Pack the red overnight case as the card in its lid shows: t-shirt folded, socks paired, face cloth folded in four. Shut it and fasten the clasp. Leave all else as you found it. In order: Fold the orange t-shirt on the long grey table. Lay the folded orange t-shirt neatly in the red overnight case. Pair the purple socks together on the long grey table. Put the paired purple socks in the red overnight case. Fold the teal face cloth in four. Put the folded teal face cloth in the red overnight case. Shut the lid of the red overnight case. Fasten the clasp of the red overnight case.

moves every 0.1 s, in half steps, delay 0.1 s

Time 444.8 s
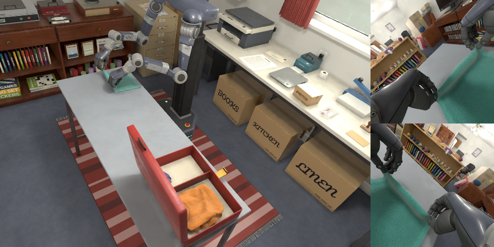C543 R389762651495599484438485423001t516543621i521559624m504558624r488555621l472557609e446746741 L417762609484599501594515529000t516458622i521443625m504445624r488448621l472446609e521747631

R533474520493500510500 L533474520495498510500
R534474523493502510500 L535472521495498512500
R534476523491502509500 L534474523495498512500
R534482523491502509500 L535482521493498512500
R534494523491502509500 L535494521493498512500
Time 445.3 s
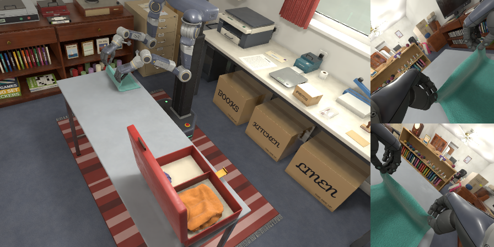C543 R397754656486596477439474425000t516543621i521559624m504558624r488555621l472557609e464750742 L426754615474596496592526530000t516458622i521443625m504444624r488448621l472446609e529750646

R534506523491502509500 L534506523495498514500
R534516523491502509500 L534516523495498514500
R532522522491502509500 L535524521495498512500
R531526520491502509500 L533526520495498510500
R529528520491502509500 L529528518493498510500
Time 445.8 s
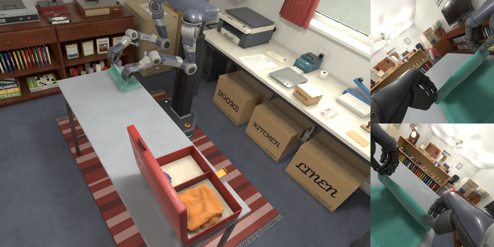C543 R406757662478593470440462429000t516543621i521559624m504558624r488555621l472557609e494745738 L434757620463592490587538530000t516458622i521442625m504444624r488448621l472446609e539746672

R527526518493502510500e561472515 L527526516495498510500e527472564
R525522516493502508500e542478527 L525524516495498510500
R521522514494502506500 L521520514495498508500
R519520513496502506500 L519520513498500506500
R517518511496500506500 L517520511498500506500
